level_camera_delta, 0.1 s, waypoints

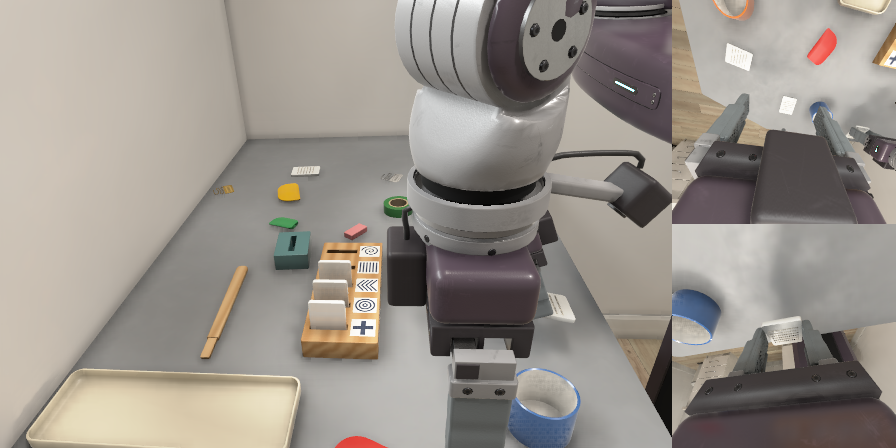R 232 405 500, 36 93 -5, 13 0 99, 49. L 65 255 223, 0 100 0, 10 0 100, 94. Base. Camera 484, -3 49 87, 100 6 0

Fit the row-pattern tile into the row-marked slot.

R499502499499499500490 L501500500500500500500 B499500500
